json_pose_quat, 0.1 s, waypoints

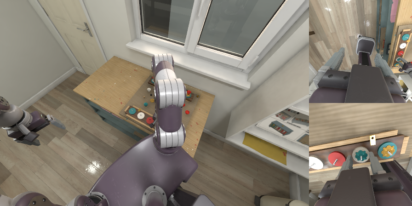R 215 -306 72, 0 0 -100, -95 -31 0, 52. L 415 176 395, 0 0 -100, 0 -100 0, 94. Base. Head -43 57. Camera -6 -49 888, 40 -37 -84, -68 -73 0
{"right": {"position": [0.215, -0.306, 0.072], "rotation": [0.002, 0.808, -0.589, 0.000], "gripper": 0.052}, "left": {"position": [0.415, 0.176, 0.395], "rotation": [0.001, -1.000, 0.000, 0.001], "gripper": 0.094}, "base": [0.000, 0.000, 0.000], "head": [-0.745, 1.001]}

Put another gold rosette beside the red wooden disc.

{"right": {"position": [0.328, -0.370, 0.086], "rotation": [-0.002, 0.865, -0.502, 0.000]}, "left": {"rotation": [0.000, -1.000, 0.000, 0.000]}, "base": [0.000, 0.000, 0.001], "head": [-0.738, 0.999]}
